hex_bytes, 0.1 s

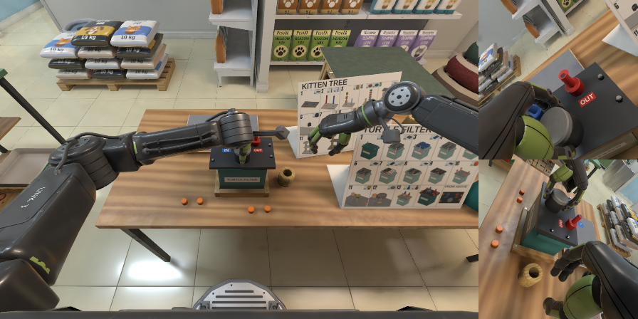R 252 464 394, 0 100 0, -94 0 34, 31, tips 15 24 124, 24 70 125, 7 71 125, -10 40 66, -21 39 60. L 9 488 406, 1 100 0, 1 0 -100, 43, tips 15 -15 124, 24 -73 125, 6 -74 126, -10 -42 56, -22 -41 51. Base. Head 0 52. Camera 681, 0 79 61, 100 0 0

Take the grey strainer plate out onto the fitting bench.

81A8878118018017CAC6780F86F7F07F37BE7F17FD7CC7F180D8007E58008007F17FD7FD79D800800800B49800800800800800800800800800800800800800800800800800800800800
